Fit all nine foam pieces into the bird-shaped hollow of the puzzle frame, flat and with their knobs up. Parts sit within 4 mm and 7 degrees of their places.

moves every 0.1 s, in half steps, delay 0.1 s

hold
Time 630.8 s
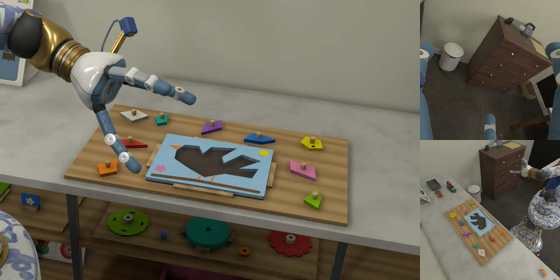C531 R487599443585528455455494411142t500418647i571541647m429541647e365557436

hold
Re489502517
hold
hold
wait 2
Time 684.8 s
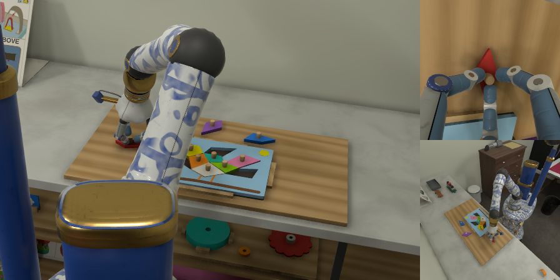C531 R460691576486595529557484581014t500485646i514508646m487508646e500597491

R500502500t500502499i497498499m503498499
Rt500503499i496498498m504498498
hold
hold
R499488502
R502474501
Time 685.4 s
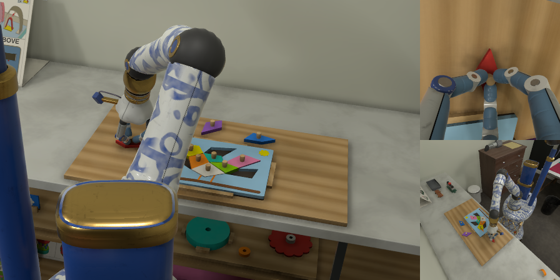C531 R461691576486595529557484581009t500488646i512507646m489507646e500597491

R510464493500508500500
R524462488498520499500
R539466479498532499500
R555474471496544499500e481474455
R565484464496554499500e480476457
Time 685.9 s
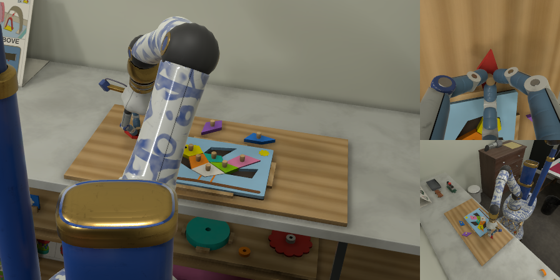C531 R467682572492595530571484569009t500488646i512507646m489507646e497592484

R571496464496558499500e475478461
R574500463496560499500
R574500463493560500500
R566498467494552501500
R552500475497542500500
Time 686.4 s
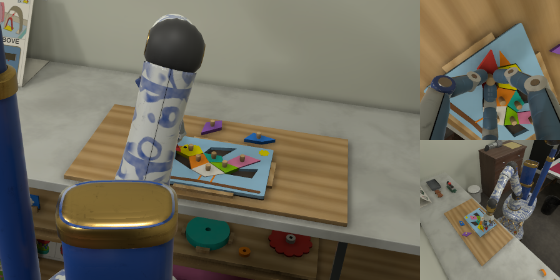C531 R487681562506596526597488522009t500488646i512507646m489507646e490586473

R535506481498528499500
R523512487498518499500
R512518494
R503522500498502499500
hold
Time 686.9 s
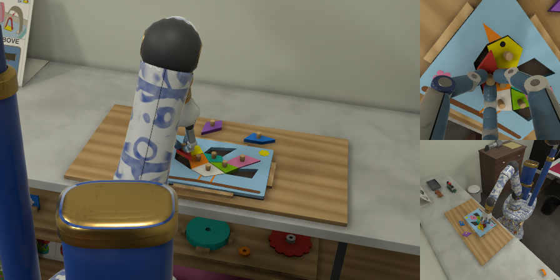C531 R495684559511597524599488503009t500488646i512507646m489507646e489585472

R498504499
hold
Rm502497499
hold
R500504500499500504500
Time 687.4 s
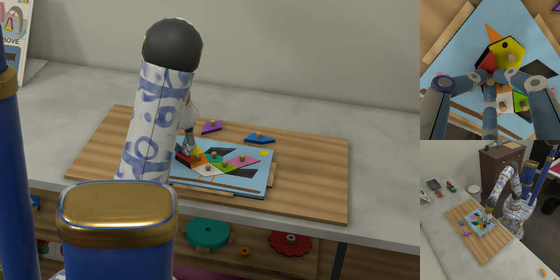C531 R494686558511597523599488503009t500488646i511507646m489506646e490586473

R500508500500502507500
R500510500i498498499m503499498
R500512500
R500512500
R500512500
